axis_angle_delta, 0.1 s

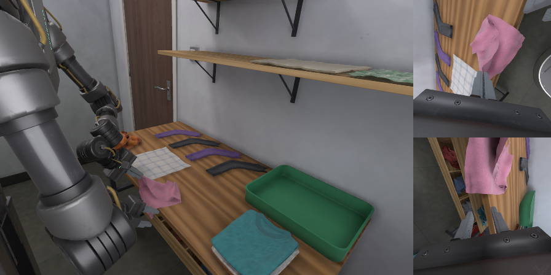R 325 -82 8, 77 16 -62, 60 13 79, 40. L 326 68 93, 66 14 -74, -72 -16 -67, 2. Base. Camera 183 -663 585, 47 78 -41, 87 -49 5

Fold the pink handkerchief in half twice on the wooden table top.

right position: 0.0 0.0 0.4; rotation: 0.00 0.00 1.00 1.0; gripper: 3.7
left position: 0.0 0.0 0.0; rotation: -0.32 0.93 0.17 0.1; gripper: 0.0
base: 0.0 0.0 0.0
